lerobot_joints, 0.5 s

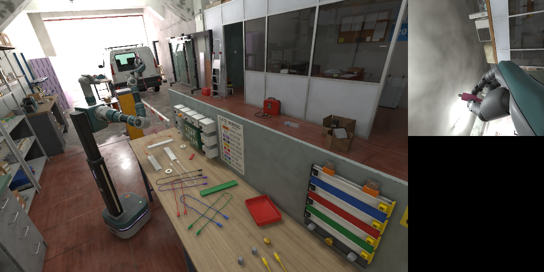R joints 31 74 34 125 -135 36 -11, 357 -344 1683, 32 53 79, 83 -56 4, 1, tips 15 37 124, 16 59 125, 7 45 62, -10 43 56, -22 42 51. Torso joints 800. Base. Camera -813 -1711 1763, 74 51 -44, 52 -85 -11
{"j1.pos": 30.5, "j2.pos": 74.3, "j3.pos": 33.6, "j4.pos": 125.5, "j5.pos": -134.9, "j6.pos": 35.8, "j7.pos": -11.3, "grip.pos": 1, "thumb_x.pos": 15.3, "thumb_y.pos": 36.5, "thumb_z.pos": 123.6, "index_x.pos": 16.0, "index_y.pos": 59.2, "index_z.pos": 125.2, "middle_x.pos": 6.5, "middle_y.pos": 45.4, "middle_z.pos": 62.3, "ring_x.pos": -10.0, "ring_y.pos": 42.6, "ring_z.pos": 55.8, "little_x.pos": -21.9, "little_y.pos": 42.0, "little_z.pos": 50.9, "t1.pos": 800.0, "forward.pos": 0.0, "left.pos": 0.0, "turn_left.pos": 0.0}

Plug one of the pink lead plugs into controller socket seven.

{"j1.pos": 26.1, "j2.pos": 67.4, "j3.pos": 67.4, "j4.pos": 120.9, "j5.pos": -99.8, "j6.pos": 71.4, "j7.pos": -41.6, "grip.pos": 0, "thumb_x.pos": 17.3, "thumb_y.pos": 53.9, "thumb_z.pos": 116.7, "index_x.pos": 18.8, "index_y.pos": 41.7, "index_z.pos": 118.2, "middle_x.pos": 6.5, "middle_y.pos": 45.0, "middle_z.pos": 62.7, "ring_x.pos": -10.1, "ring_y.pos": 42.7, "ring_z.pos": 55.6, "little_x.pos": -21.3, "little_y.pos": 41.4, "little_z.pos": 51.2, "t1.pos": 800.0, "forward.pos": 0.0, "left.pos": -0.1, "turn_left.pos": 0.0}
